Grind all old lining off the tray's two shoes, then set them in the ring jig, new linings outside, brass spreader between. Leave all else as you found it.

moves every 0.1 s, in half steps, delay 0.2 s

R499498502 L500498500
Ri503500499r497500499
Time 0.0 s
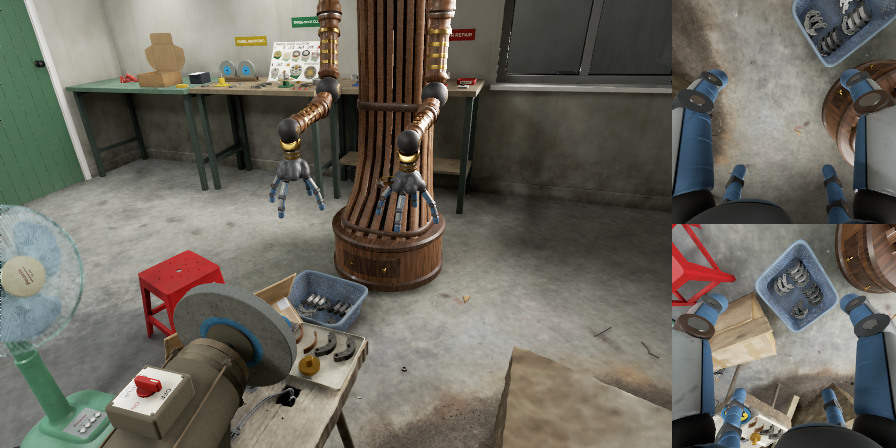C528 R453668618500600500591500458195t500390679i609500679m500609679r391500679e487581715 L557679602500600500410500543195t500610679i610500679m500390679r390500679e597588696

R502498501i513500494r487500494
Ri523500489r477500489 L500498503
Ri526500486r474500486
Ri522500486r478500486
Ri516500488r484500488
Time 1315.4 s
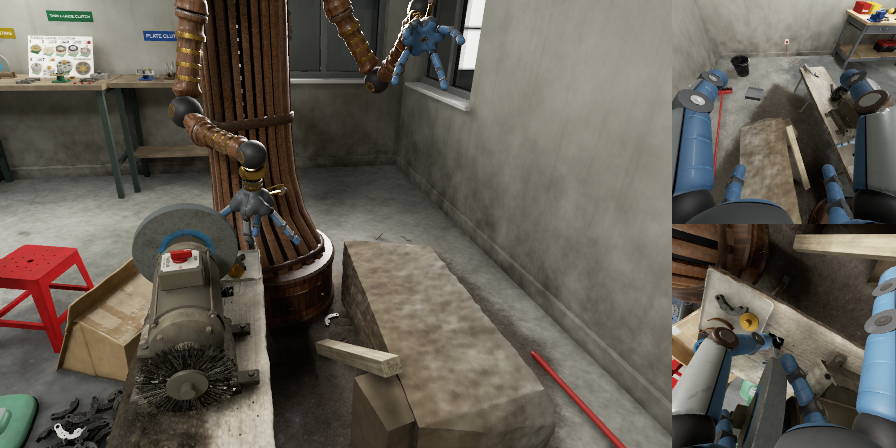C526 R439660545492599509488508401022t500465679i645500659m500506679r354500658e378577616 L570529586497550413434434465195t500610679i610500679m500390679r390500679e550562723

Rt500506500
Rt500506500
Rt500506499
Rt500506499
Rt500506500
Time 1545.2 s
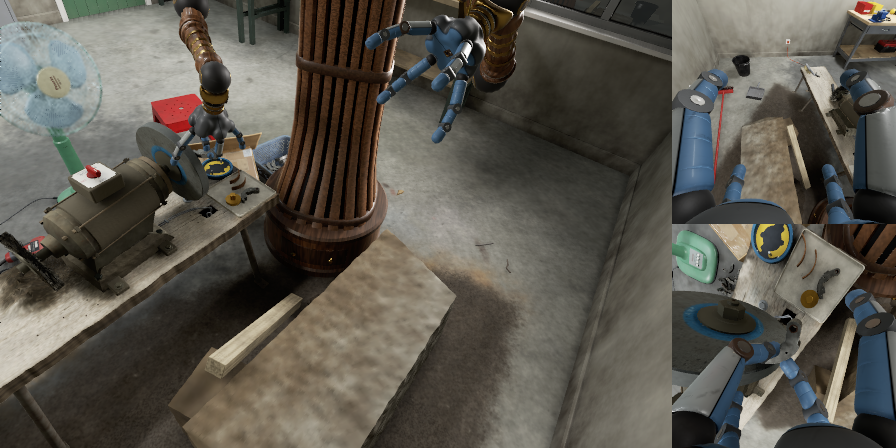C545 R425694510481598511558520421007t500481679i616500677m498508674r384500677e403612597 L549583424433550445430434526195t500610679i610500679m500390679r390500679e638616530

R531432507501494498500e482486513
R532426518498472493500e457464524
R525440531496448488500t499519489m503479484e432438539
R520450537495432485500e420418549
R517458540495426485500e424410555
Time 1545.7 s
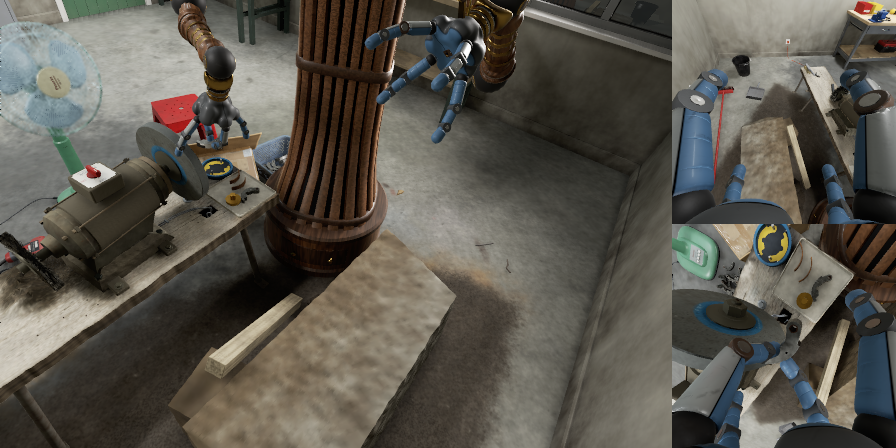C545 R430681513483598507569517430007t500481679i616500677m498508674r384500677e395605600 L549583424433550445430434526195t500610679i610500679m500390679r390500679e639616530

R516460542492424486500e461430582
R515464540491430490500e500458604
R511478523494456493500e512478577
R504492506
hold
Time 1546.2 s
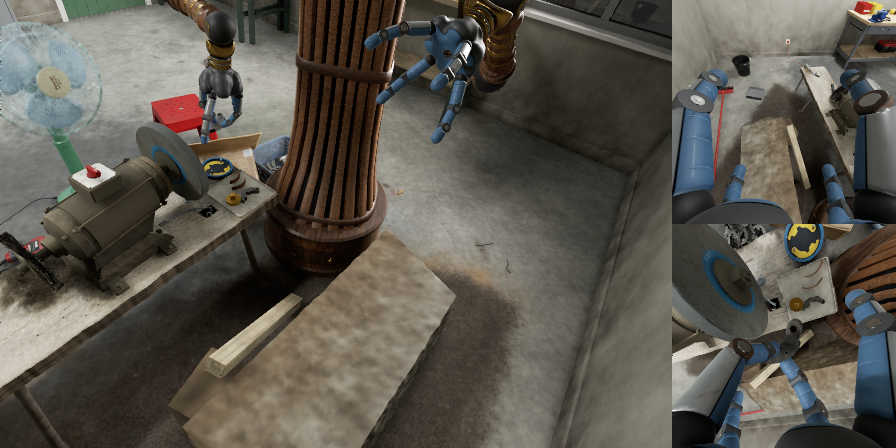C545 R435670523494599491599505486006t500481679i616500677m498508674r384500677e388592617 L549583425433550445430434526195t500610679i610500679m500390679r390500679e639616530

hold
hold
hold
R471494464511526493500
R439486428523554485500
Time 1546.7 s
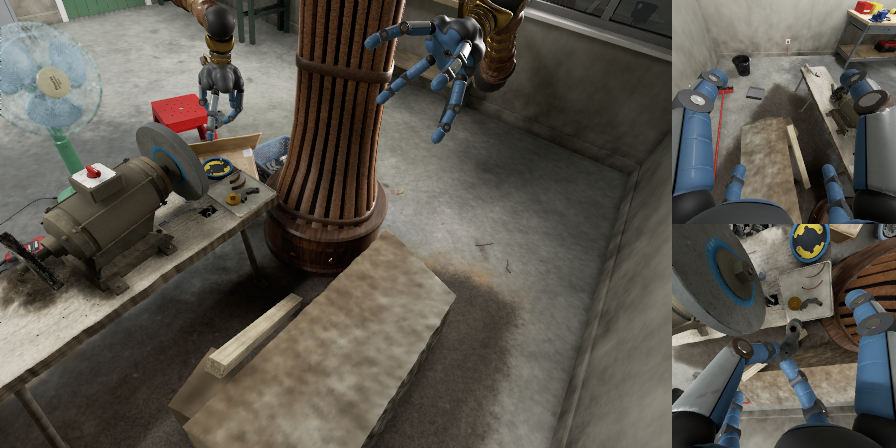C545 R435669524495600491599504489006t500481679i616500677m498508674r384500677e388592617 L549583424433550445430434526195t500610679i610500679m500390679r390500679e639616530

R419484412527560484500
R413488419528552487500e506532415
R407496435520534492500e463480428
R401502450512514496500e445456452
R394506458507504498500e455458466
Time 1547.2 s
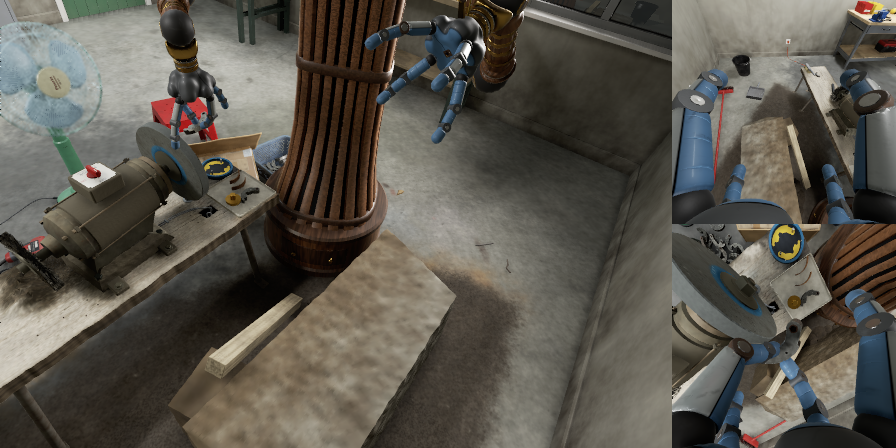C545 R417666507509599512586499449006t500481679i616500677m498508674r384500677e390601596 L549583424433550445430434526195t500610679i610500679m500390679r390500679e639616530

R394510458505500498500
R393510460505498498500
R398510460505500498500m502479485
R412516467504500500500e490488464
R433526475e500498472
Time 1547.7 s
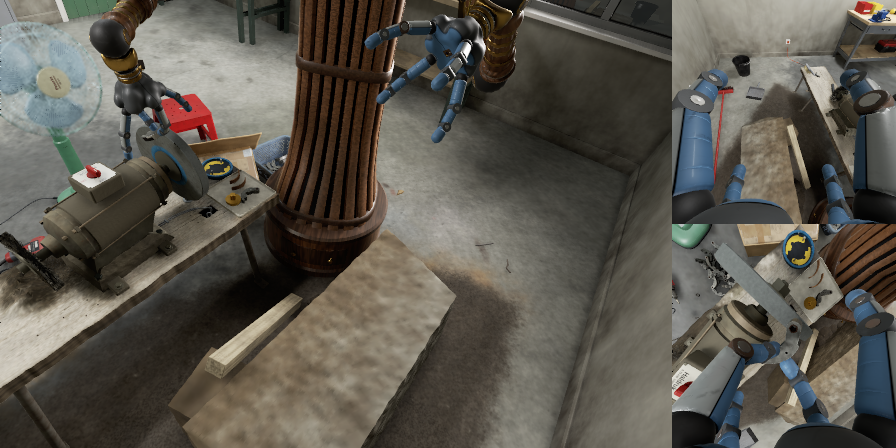C545 R389668496514597520584499446006t500481679i616500677m498508674r384500677e380591582 L549583424433550445430434526195t500610679i610500679m500390679r390500679e639616530

R465534485501500503500e502502484
R489534489
R503524482
R500508472
R494502470
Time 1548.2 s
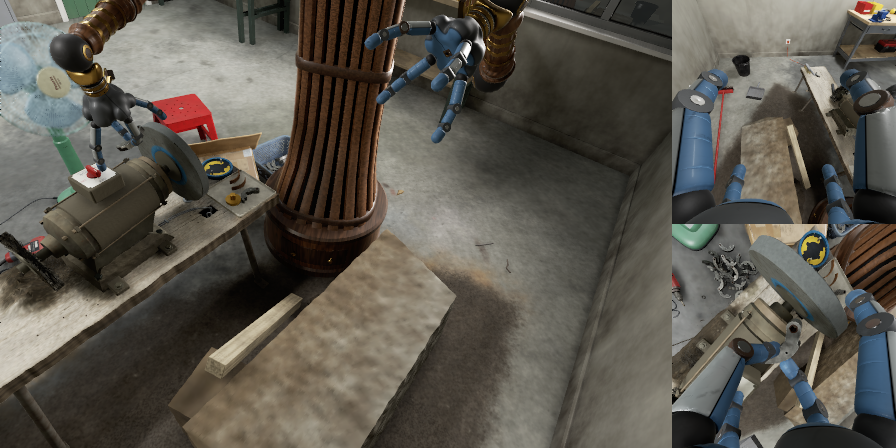C545 R376675491515596522584500446006t500481679i616500677m497508674r384500677e380592575 L549583424433550445430434526195t500610679i610500679m500390679r390500679e639616531

R488502470
R481502471
R475502476
R474498484
R479490492
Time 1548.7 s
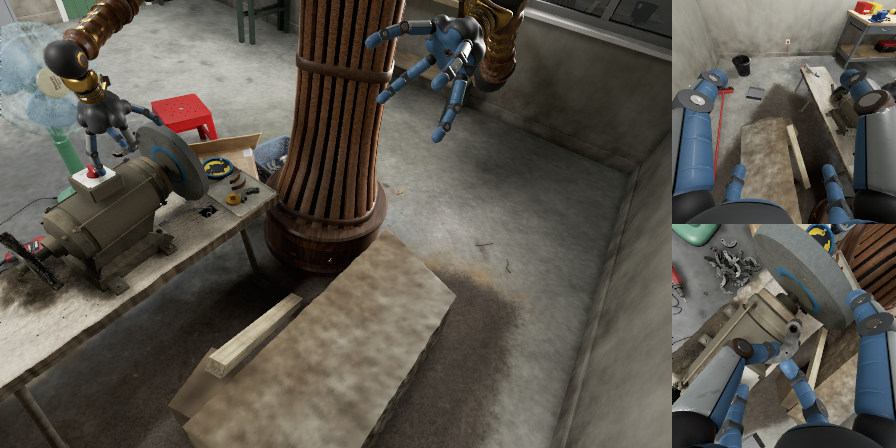C545 R374675484514597522584500446006t500481679i616500677m497508674r395500681e379589568 L549583425433550445430434526195t500610679i610500679m500390679r390500679e639616530

R485472499
R489460507
R475474523
R461494537
R471504527
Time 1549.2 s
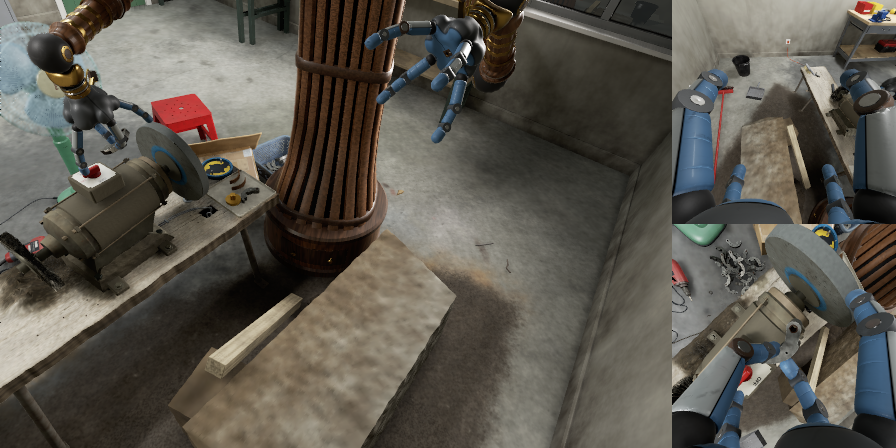C545 R368669484514597521584500446006t500481679i616500677m497508674r385500677e376586570 L549583424433550445430434526195t500610679i610500679m500390679r390500679e639616531

R490502509t500520488m501480485
R501502498
hold
hold
hold
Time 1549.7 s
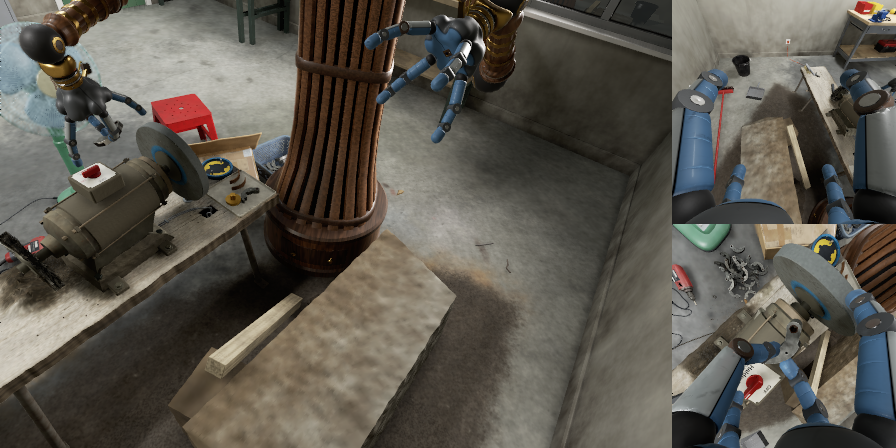C545 R363669489514597522584500446006t500481679i616500677m497508674r385500677e376585573 L549583424433550445430434526195t500610679i610500679m500390679r390500679e639616531

hold
hold
hold
hold
hold
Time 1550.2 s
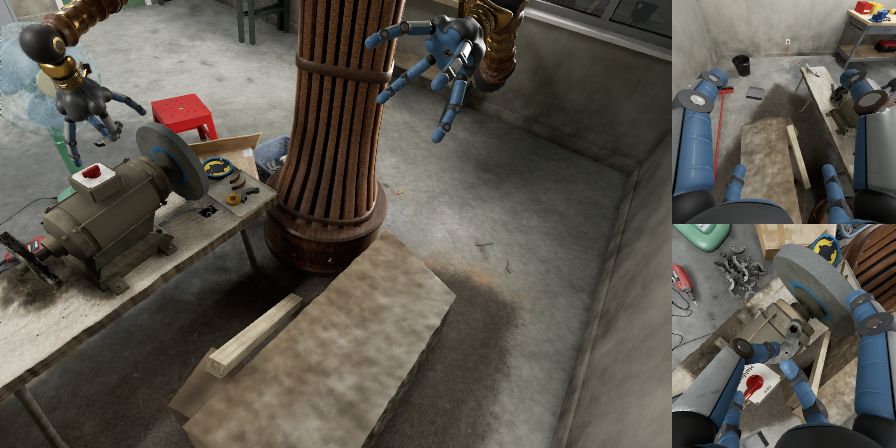C545 R363669489514597522584500446006t500481679i616500677m497508674r385500677e376585573 L549583424433550445430434526195t500610679i610500679m500390679r390500679e639616531

hold
R503518499
R503532497
R506530489
R506518483
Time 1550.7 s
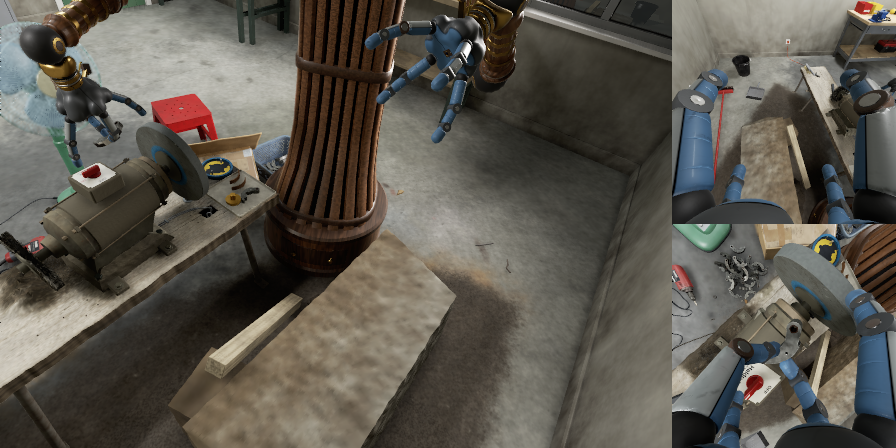C545 R363672489514597522584500446006t500481679i616500677m497508674r385500677e377586572 L549583424433550445430434526195t500610679i610500679m500390679r390500679e639616531

R512508479
R515504478
R521502478
R529500481
R533500485
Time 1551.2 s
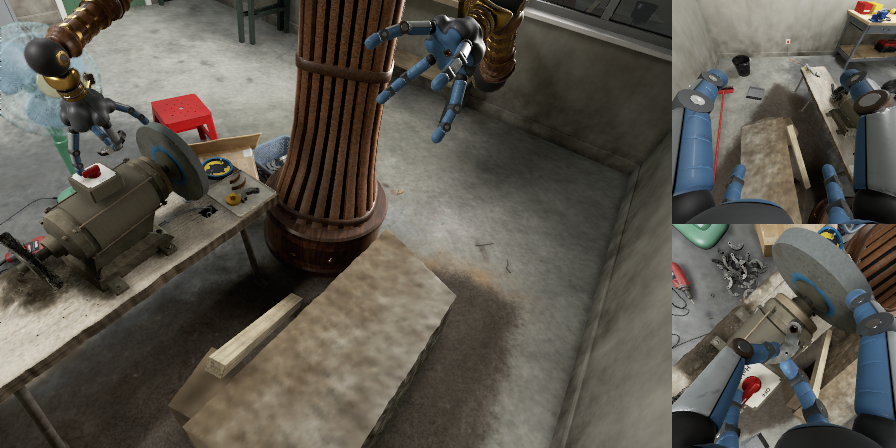C545 R365675485514597522583501445006t500481679i616500677m497508674r387494678e378587568 L549583425433550445430434526195t500610679i610500679m500390679r390500679e638616530

R536500490
R534496495499492497500
R523490500
R509472499e498498512
R499456497
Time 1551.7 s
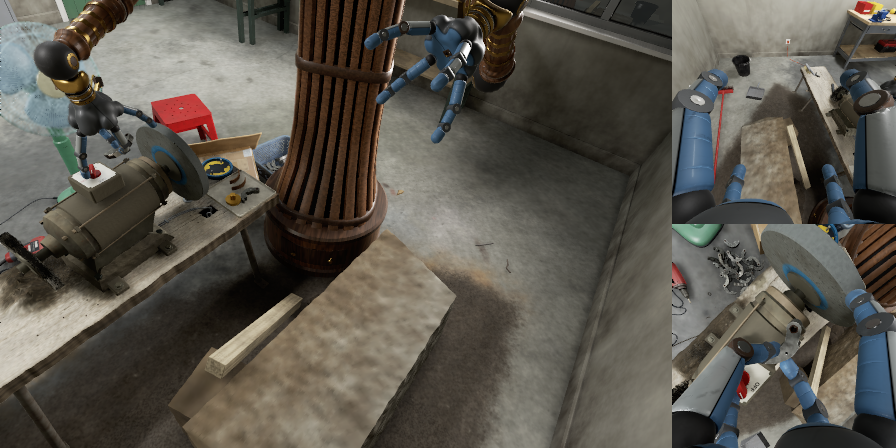C545 R372675483514597522583500445006t500481679i616500677m497508674r383498676e379588568 L549583424433550445430434526195t500610679i610500679m500390679r390500679e639616531

R497466497
hold
hold
Rt501520488m500480486
hold
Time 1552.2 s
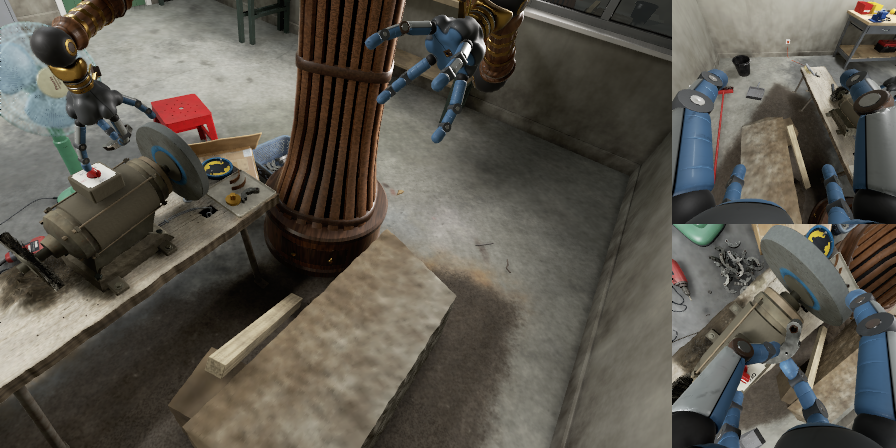C545 R372668483514597522584500446006t500481679i616500677m497508674r384500677e377587569 L549583424433550445430434526195t500610679i610500679m500390679r390500679e639616531

hold
R533498514499500502500
R583496540497500503500
R618494557494500504500
R626494562492500505500
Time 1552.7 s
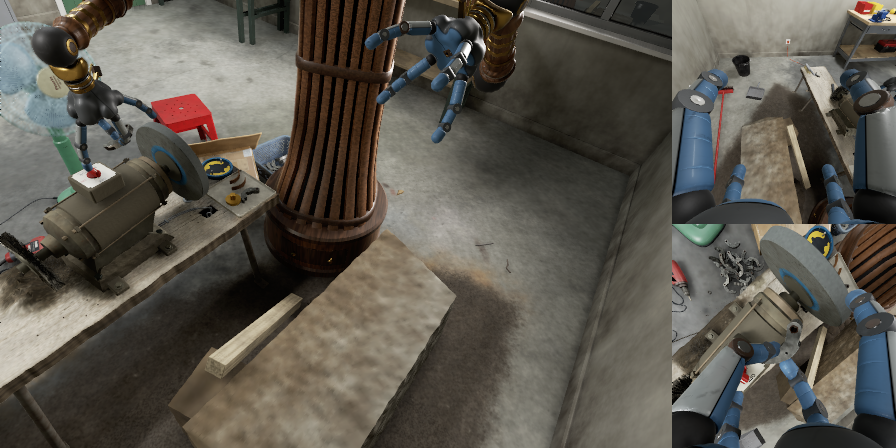C545 R377668486513597521584500446007t500481679i616500677m497508674r384500677e379590575 L549583424433550445430434526195t500610679i610500679m500390679r390500679e639616531

R627494560492500504500
R625496559495500502500
R621508554497504507500e520516556
R616528545499512515500e514510537
R601556533500522523500e529526515
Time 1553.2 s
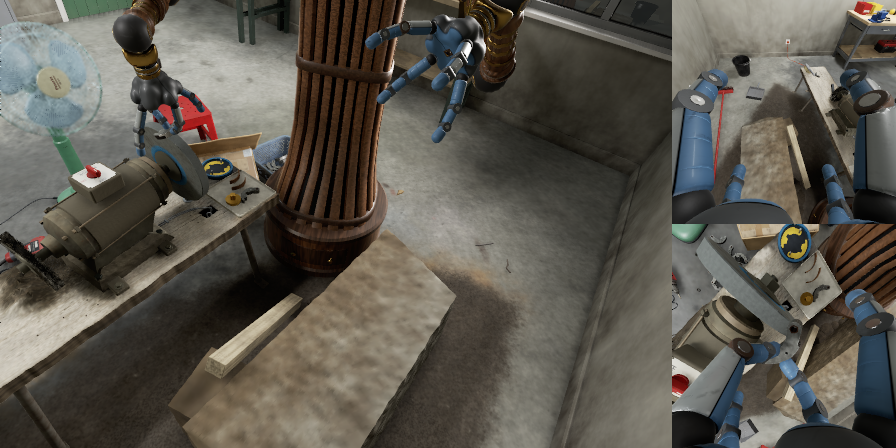C545 R413666503506599512583501445007t500481679i616500677m497508674r384500677e388600594 L549583425433550445430434526195t500610679i610500679m500390679r390500679e639616530

R584584514501532530500e550546493
R557594506501534532500e551546485
R528588504500528528500
R495572509499518519500
R465554513
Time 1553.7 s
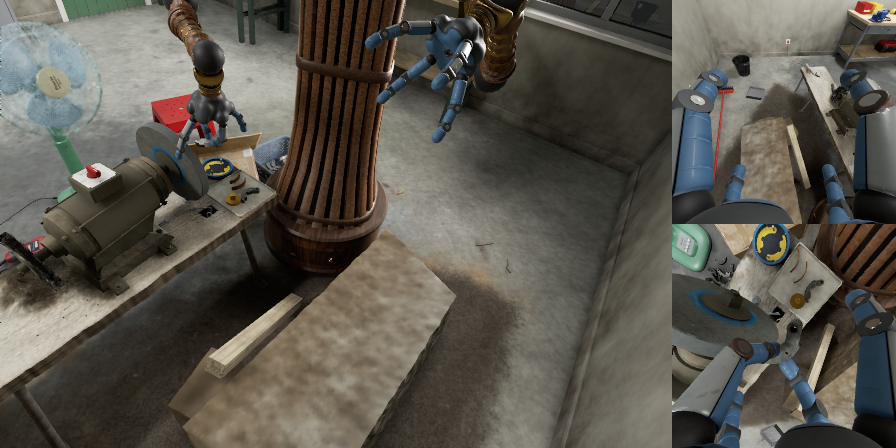C545 R431685508486598513565519427007t500481679i616500677m497508674r384500677e400610592 L549583424433550445430434526195t500610679i610500679m500390679r390500679e639616530

R455538511
R463524508
R482514504
R494506500
hold
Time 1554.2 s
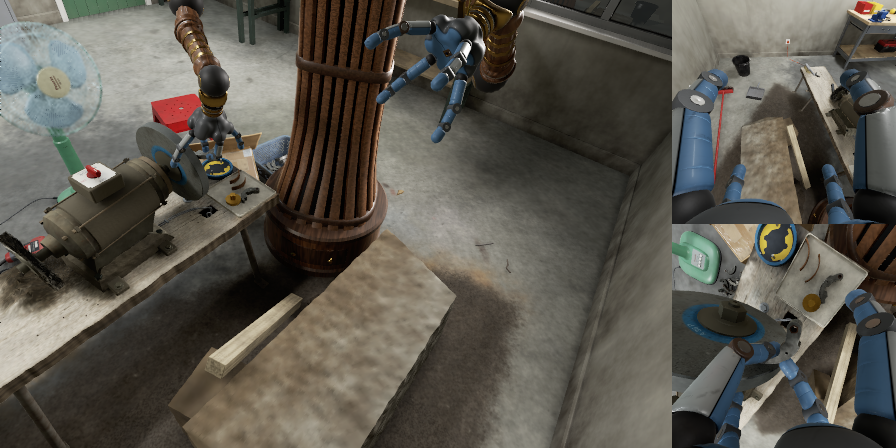C545 R422697511481597513560522423006t500481679i616500677m497508674r384500677e399609595 L549583424433550445430434526195t500610679i610500679m500390679r390500679e639616530

hold
R501500498
hold
hold
hold
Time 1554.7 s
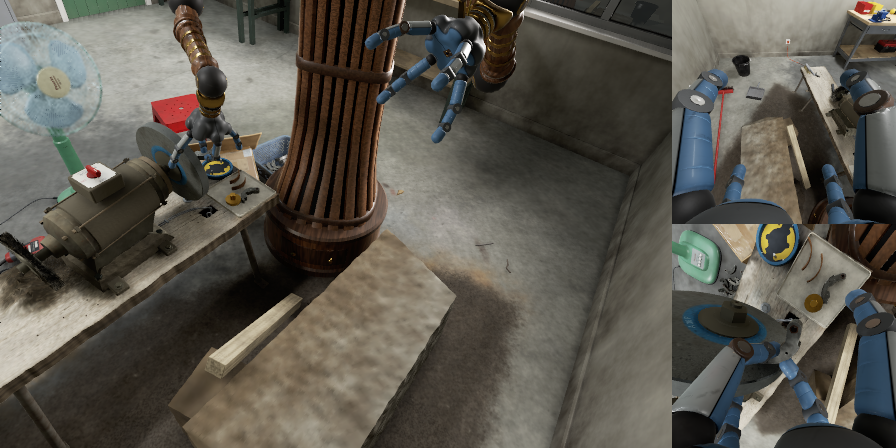C545 R422697511481597513560522423006t500481679i616500677m497508674r384500677e399609596 L549583424433550445430434526195t500610679i610500679m500390679r390500679e639616530

hold
hold
hold
hold
hold
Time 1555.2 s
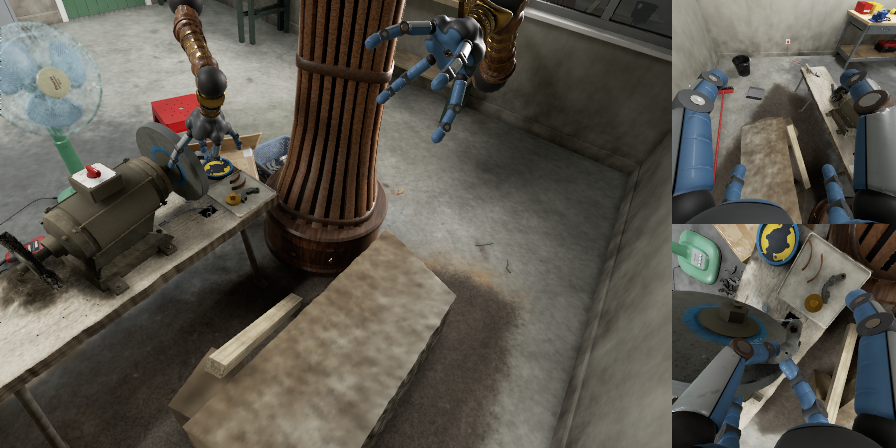C545 R422697511481597513560522423006t500481679i616500677m497508674r384500677e399609596 L549583424433550445430434526195t500610679i610500679m500390679r390500679e639616530

hold
hold
hold
hold
hold
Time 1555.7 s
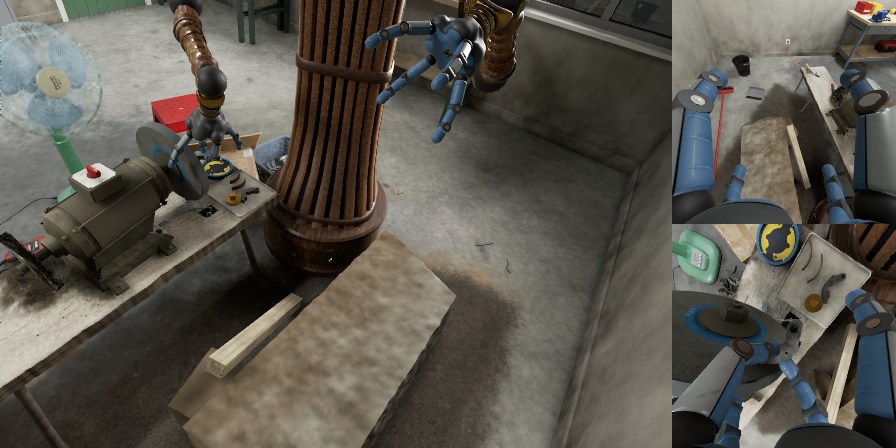C545 R422697511481597513560522423006t500481679i616500677m497508674r384500677e399609596 L549583424433550445430434526195t500610679i610500679m500390679r390500679e639616530

hold
hold
hold
hold
hold
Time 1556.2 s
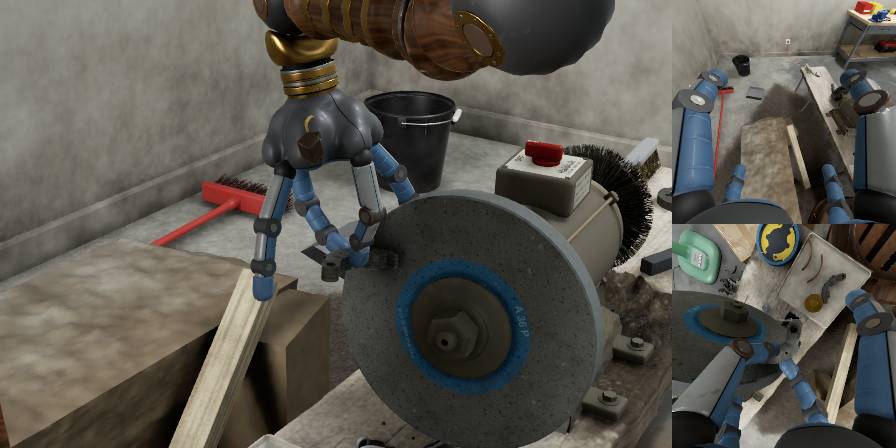C524 R502617503520597488435522573006t500481679i616500677m497508674r384500677e530529421 L369503582564550559572434478195t500610679i610500679m500390679r390500679e287536471

hold
hold
hold
hold
hold
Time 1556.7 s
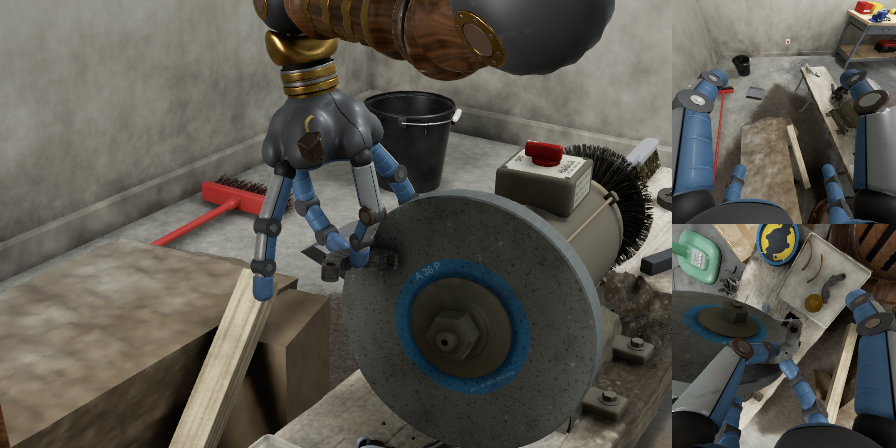C524 R502617503520597488435522573006t500481679i616500677m497508674r384500677e530529421 L369503582564550559572434478195t500610679i610500679m500390679r390500679e287536471

hold
hold
hold
hold
hold
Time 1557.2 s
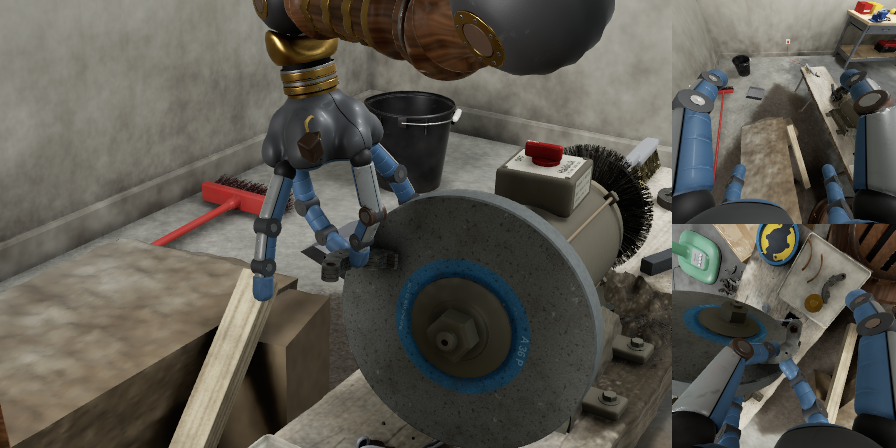C524 R502617503520597488435522573006t500481679i616500677m497508674r384500677e530529421 L369503582564550559572434478195t500610679i610500679m500390679r390500679e287536471

hold
hold
hold
hold
hold
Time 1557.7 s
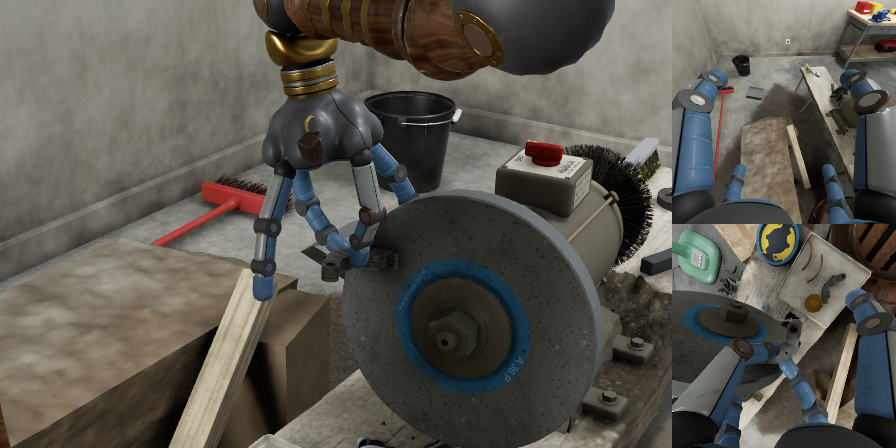C524 R502617503520597488435522573006t500481679i616500677m497508674r384500677e530529421 L369503582564550559572434478195t500610679i610500679m500390679r390500679e287536471

hold
hold
Rt501520488m499481487
hold
hold
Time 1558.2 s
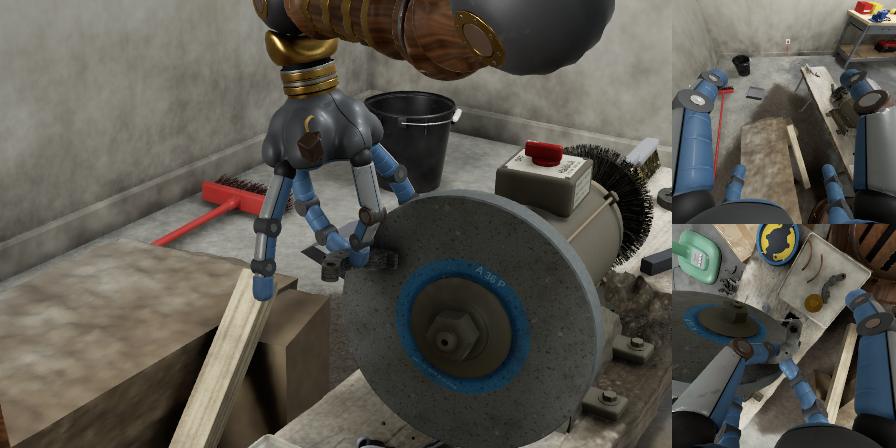C524 R502617503520597488435522573007t500481679i616500677m497508674r384500677e530529421 L369503582564550559572434478195t500610679i610500679m500390679r390500679e287536471

hold
hold
hold
hold
hold
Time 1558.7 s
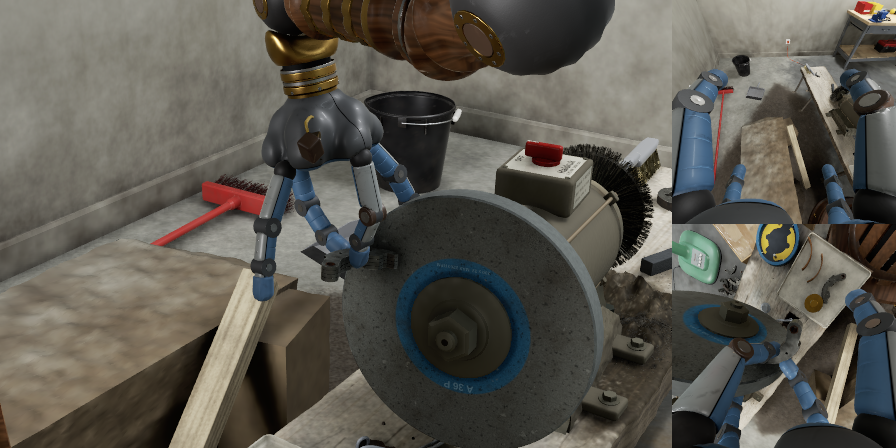C524 R502617503520597488435522573007t500481679i616500677m497508674r384500677e530529421 L369503582564550559572434478195t500610679i610500679m500390679r390500679e287536471

hold
hold
hold
hold
hold
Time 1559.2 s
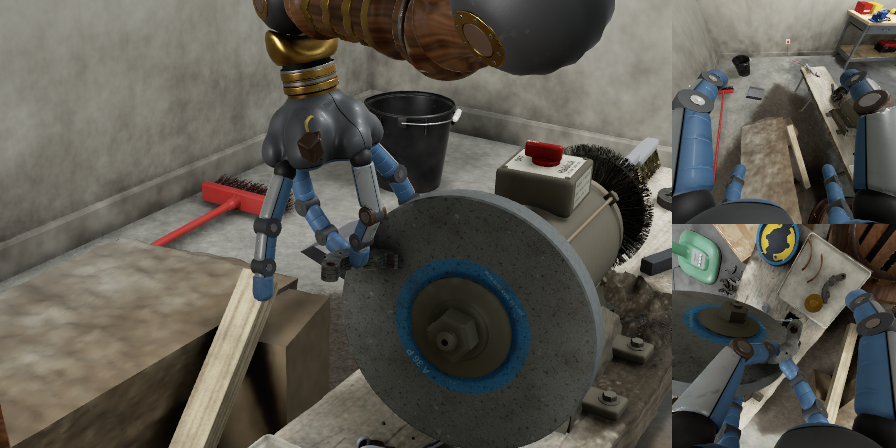C524 R502617503520597488435522573007t500481679i616500677m497508674r384500677e530529421 L369503582564550559572434478195t500610679i610500679m500390679r390500679e287536471

hold
hold
hold
hold
hold
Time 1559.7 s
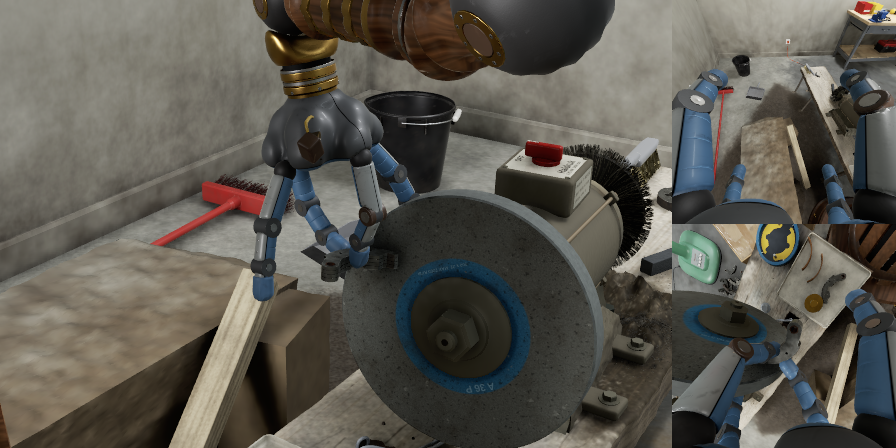C524 R502617503520597488435522573007t500481679i616500677m497508674r384500677e530529421 L369503582564550559572434478195t500610679i610500679m500390679r390500679e287536471

hold
hold
hold
hold
hold
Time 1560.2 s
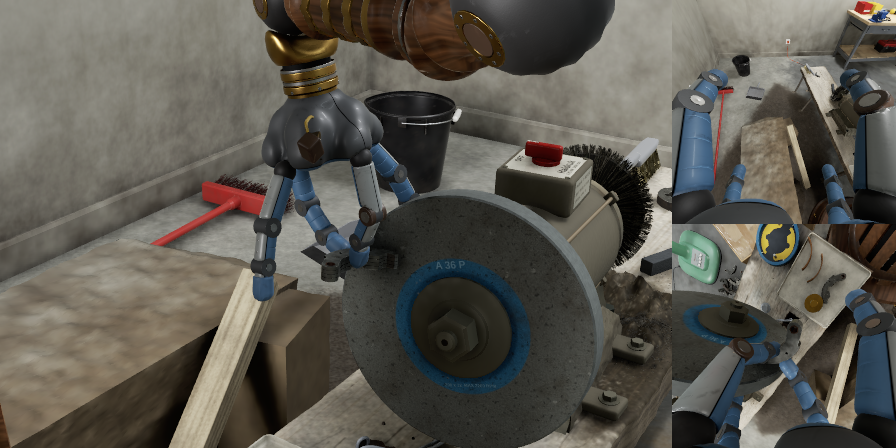C524 R502617503520597488435522573007t500481679i616500677m497508674r384500677e530529421 L369503582564550559572434478195t500610679i610500679m500390679r390500679e287536471

hold
hold
hold
hold
R499502506505500498500
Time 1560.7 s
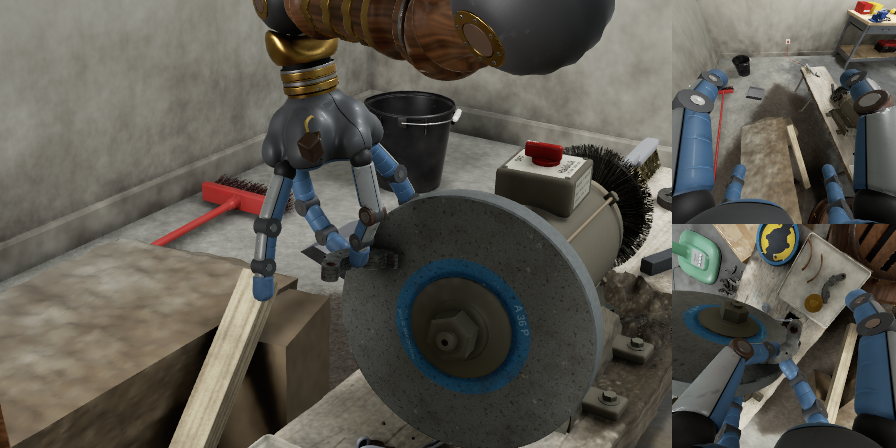C524 R502617503520597488435522573007t500481679i616500677m497508674r384500677e530529421 L369503582564550559572434478195t500610679i610500679m500390679r390500679e287536471

R502504510509500495500
R504504511507500494500
R504502511
hold
Rt501520488m502480486
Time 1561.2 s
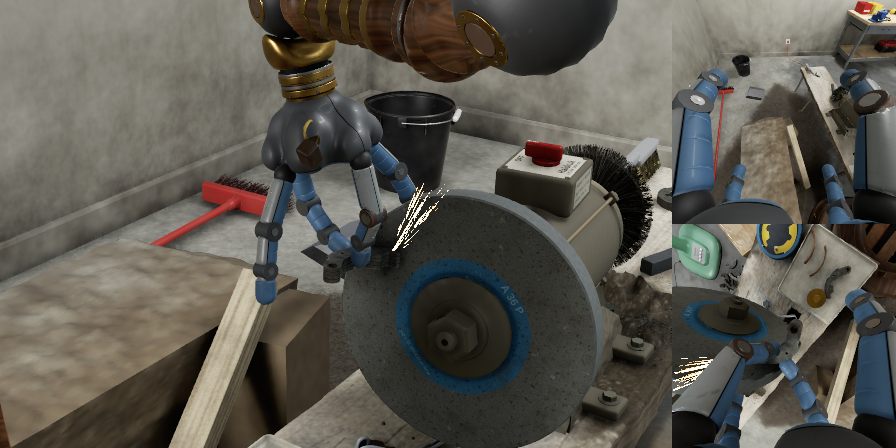C524 R502617505523597492436521574007t500481679i616500677m496508674r384500677e530529420 L369503582564550559572434478195t500610679i610500679m500390679r390500679e287536471

hold
hold
hold
hold
hold
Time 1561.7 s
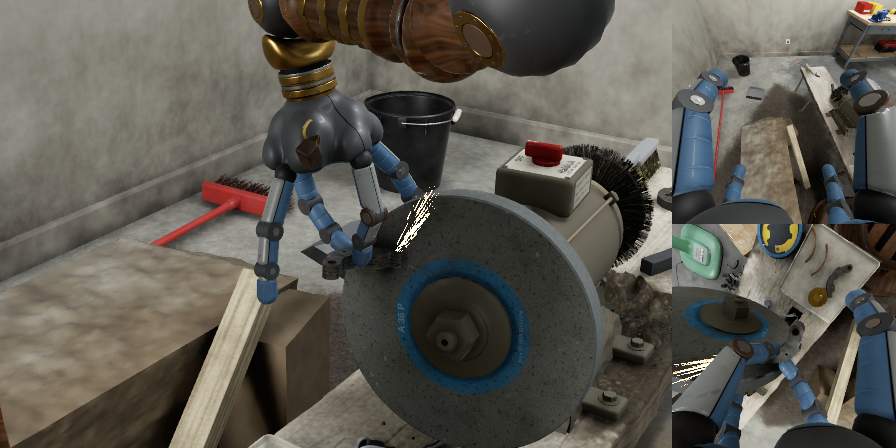C524 R503617505523597492436521574007t500482679i616500677m495508674r384500677e530530420 L369503582564550559572434478195t500610679i610500679m500390679r390500679e287536471

hold
hold
hold
R496500498497498503500e512490497
R492496494493498506500
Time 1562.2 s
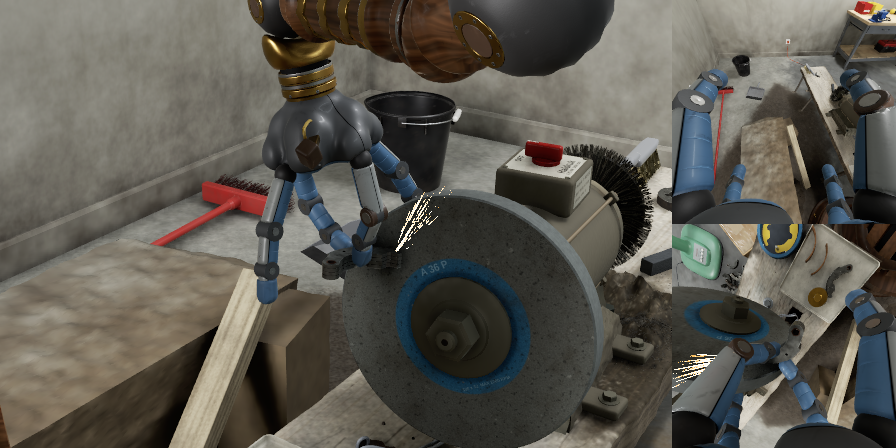C524 R503617505523597492436521574007t500482679i616500677m495508674r384500677e530530420 L369503582564550559572434478195t500610679i610500679m500390679r390500679e287536471

R484490497494498504500
R475486502
R481490503
Rm503480486
hold
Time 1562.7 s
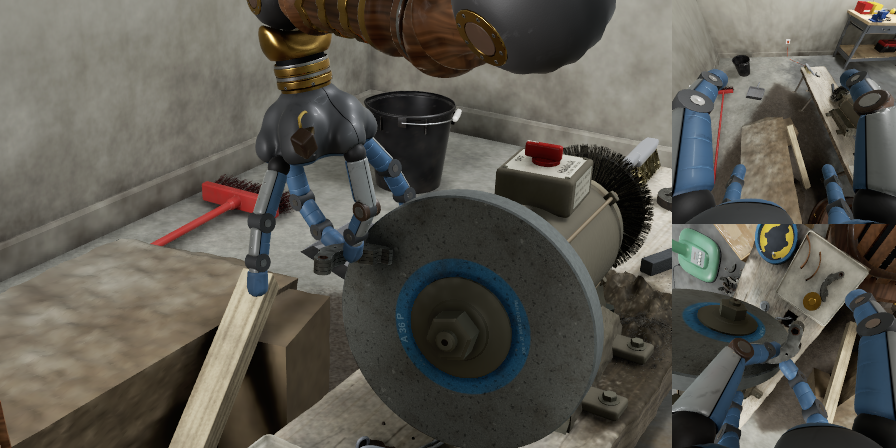C524 R499615504520597489435522573006t500482679i616500677m496508674r384500677e530530422 L369503582564550559572434478195t500610679i610500679m500390679r390500679e287536471

hold
hold
hold
hold
hold
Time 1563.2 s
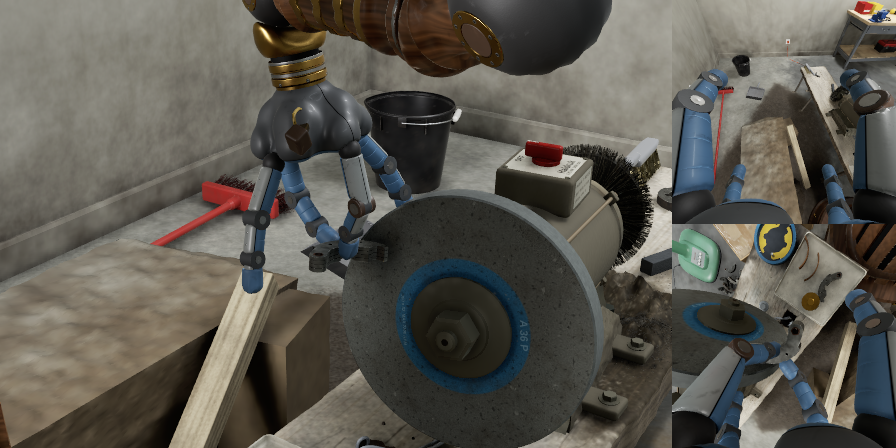C524 R499615504520597489435522573006t500482679i616500677m496508674r384500677e530530422 L369503582564550559572434478195t500610679i610500679m500390679r390500679e287536471

hold
hold
R485468500
R472438494500496500500
R471430483501478507500
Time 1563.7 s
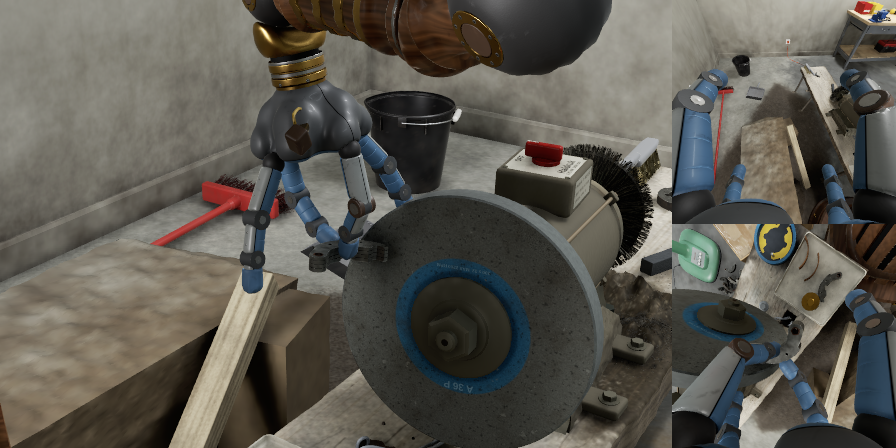C524 R499614504520597489435522573006t500482679i616500677m496508674r384500677e530530422 L369503582564550559572434478195t500610679i610500679m500390679r390500679e287536471

R474436469503458512500e561442466
R480444461504442515500
R484454458506434516500
R486458459509430515500e547428418
R487460461510434513500e516450395
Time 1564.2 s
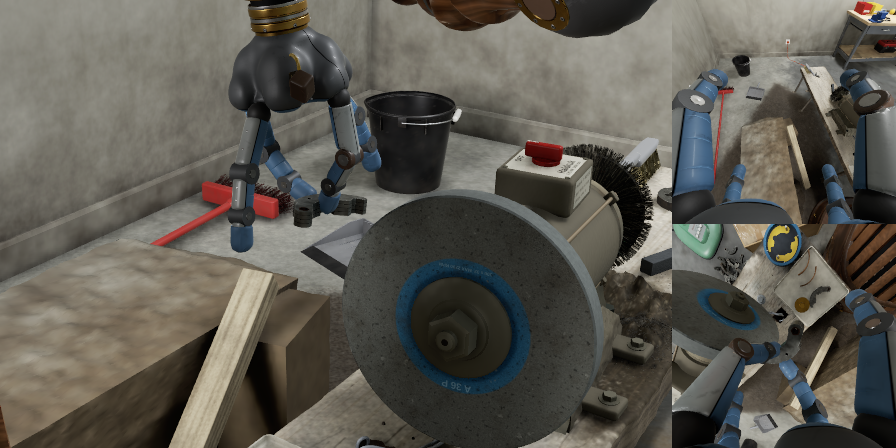C524 R492596497514599499413513547006t500482679i616500677m496508674r384500677e544516415 L369503582564550559572434478195t500610679i610500679m500390679r390500679e287536471

R489474475508460508500e504470423
Re503484464
hold
R500502504497500501500
Rm504480485
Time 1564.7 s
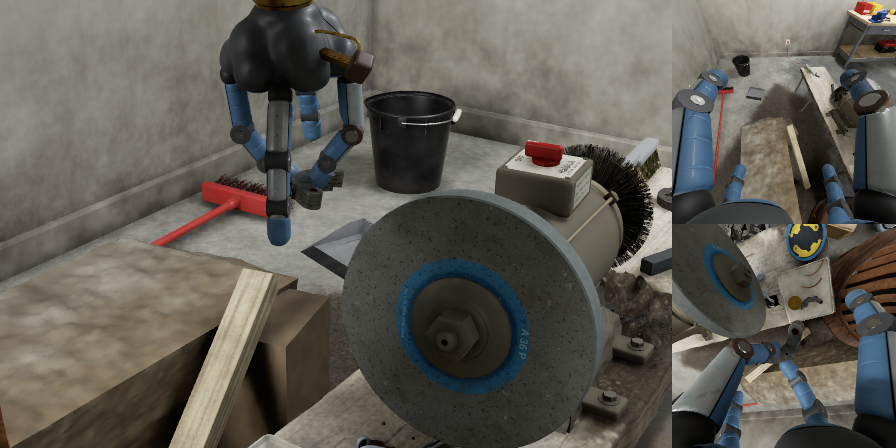C524 R489590490505599509401504511006t500482679i616500677m496508674r384500677e545510402 L369503582564550559572434478195t500610679i610500679m500390679r390500679e287536471

hold
hold
hold
hold
hold
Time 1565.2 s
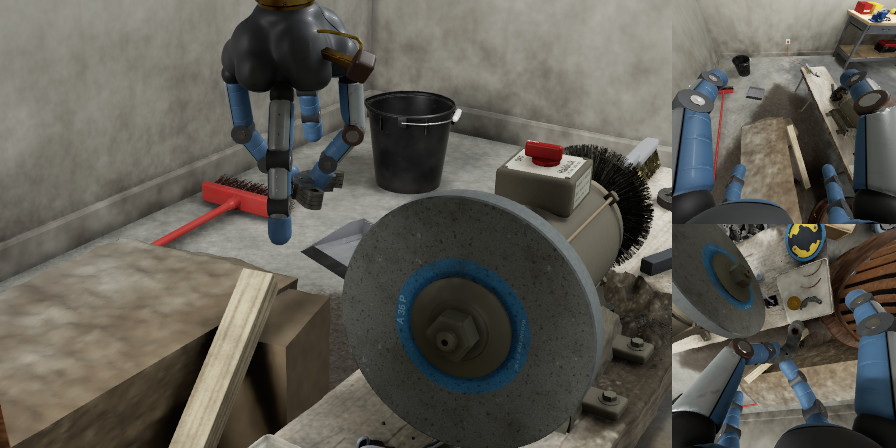C524 R489590490505600509401504511006t500482679i616500677m496508674r384500677e545510402 L369503582564550559572434478195t500610679i610500679m500390679r390500679e287536471

hold
hold
hold
hold
hold
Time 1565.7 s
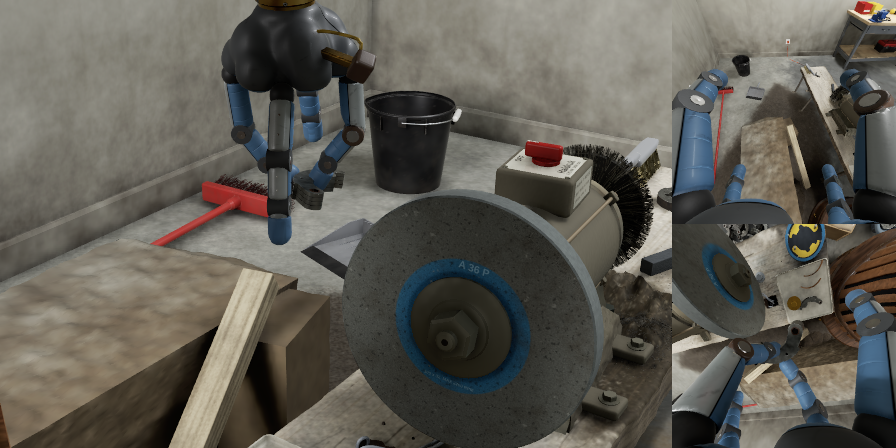C524 R489590490505600508401504511006t500482679i616500677m496508674r384500677e545510402 L369503582564550559572434478195t500610679i610500679m500390679r390500679e287536471

hold
hold
hold
hold
hold
